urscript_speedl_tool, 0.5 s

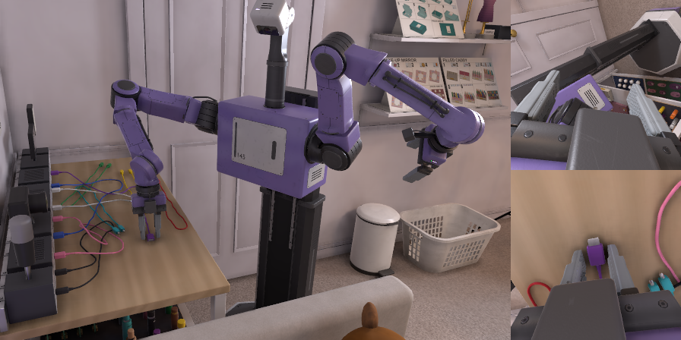R -279 658 1142, 5 99 -13, -94 0 -34, 33. L 439 371 1092, -18 67 72, -21 69 -70, 94. Base. Camera 675, 2 36 93, 100 -5 0

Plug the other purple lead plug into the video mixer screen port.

speedl(in_tool([0.000, 0.001, -0.005, 0.00, 0.00, 0.00]), a=5) # right
rq_move(255) # right
speedl(in_tool([0.000, 0.000, 0.000, 0.00, 0.00, 0.00]), a=5) # left
rq_move(0) # left
set_base([0.000, 0.000, 0.000])
